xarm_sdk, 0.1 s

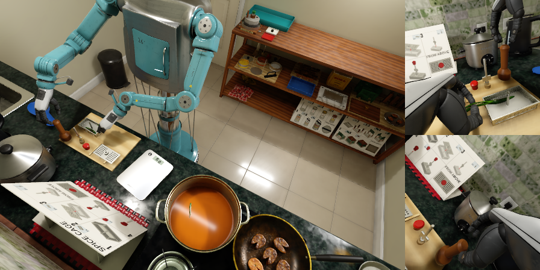R 541 -238 1029, 0 0 -100, 98 19 0, 43, tips 15 18 124, 23 76 125, 7 76 125. L 426 -92 924, 7 -48 -87, -99 -12 -2, 0, tips 18 -35 106, 19 -54 108, 6 -44 65. Base. Camera 828 612 1841, -55 -23 -80, -49 87 9
right.set_servo_cartesian([541.4, -237.5, 1029.1, -180.0, 0.0, 100.7])
right.set_gripper_position(385)
right.move_thumb(15.0, 17.7, 124.2)
right.move_index(23.4, 76.0, 124.9)
right.move_middle(6.8, 76.3, 125.4)
left.set_servo_cartesian([425.6, -91.8, 924.5, -178.8, -29.2, -84.0])
left.set_gripper_position(0)
left.move_thumb(18.4, -34.5, 106.3)
left.move_index(18.8, -54.0, 108.2)
left.move_middle(6.4, -44.0, 64.8)
base.move(0.0, 0.0, 0.0)

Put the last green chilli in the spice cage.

right.set_servo_cartesian([541.4, -237.7, 1029.0, -180.0, 0.0, 100.7])
right.set_gripper_position(386)
right.move_thumb(15.1, 17.4, 124.3)
right.move_index(23.4, 75.7, 124.9)
right.move_middle(6.8, 76.4, 125.4)
left.set_servo_cartesian([423.1, -138.3, 936.6, -178.4, -21.8, -86.7])
left.move_thumb(18.4, -37.5, 105.3)
left.move_index(18.9, -50.8, 106.8)
left.move_middle(6.4, -44.0, 65.9)
